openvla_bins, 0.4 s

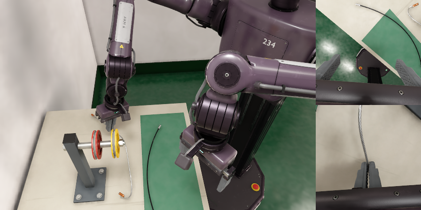R -185 86 937, -23 71 66, -76 29 -58, 3. L 107 154 590, 0 68 73, -66 -55 51, 110. Camera 804, 0 -68 -73

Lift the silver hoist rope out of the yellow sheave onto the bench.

124 141 148 136 101 102 1 128 128 128 128 128 128 255
